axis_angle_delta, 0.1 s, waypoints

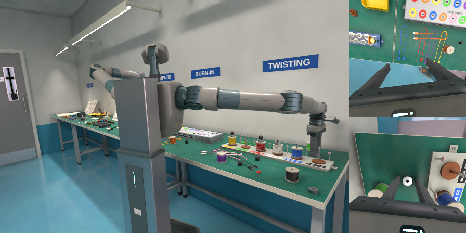R 482 -780 16, 0 0 -100, -93 36 0, 54. L 430 446 283, 0 0 -100, 0 -100 0, 128. Base. Camera -865 -707 456, 83 53 -16, 53 -84 -6

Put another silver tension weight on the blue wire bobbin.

right position: 0.0 0.0 0.0; rotation: -0.74 -0.65 0.19 0.4; gripper: 1.4
left position: 0.0 0.0 0.0; rotation: -0.66 -0.75 -0.02 0.1
base: 0.0 0.0 0.0
